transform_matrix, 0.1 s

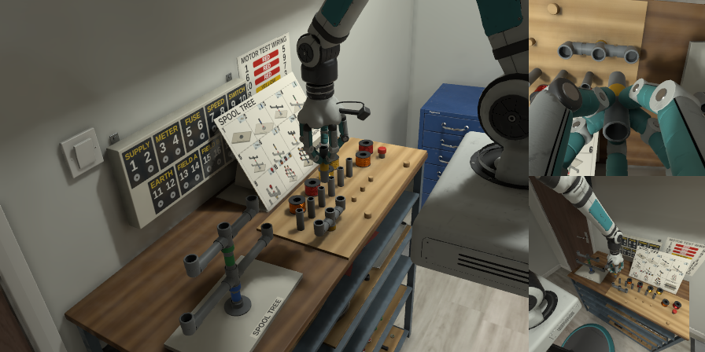R 468 -108 244, 0 -1 -100, 78 63 -1, 13, tips 0 -16 146, 15 -5 146, 8 11 146, -8 11 146, -14 -4 146. Base. Camera 12 757 767, 51 -70 -50, -84 -54 -10
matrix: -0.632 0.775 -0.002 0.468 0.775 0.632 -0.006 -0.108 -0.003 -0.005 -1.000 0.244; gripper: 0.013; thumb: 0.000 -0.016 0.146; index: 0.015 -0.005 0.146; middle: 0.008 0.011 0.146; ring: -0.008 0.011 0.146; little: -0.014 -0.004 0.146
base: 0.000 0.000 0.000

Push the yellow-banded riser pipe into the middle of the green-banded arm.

matrix: -0.632 0.775 -0.004 0.468 0.775 0.632 0.004 -0.058 0.006 0.000 -1.000 0.261; gripper: 0.001; thumb: 0.000 0.002 0.135; index: -0.010 0.001 0.129; middle: -0.006 -0.009 0.129; ring: 0.007 -0.010 0.129; little: 0.011 0.003 0.128
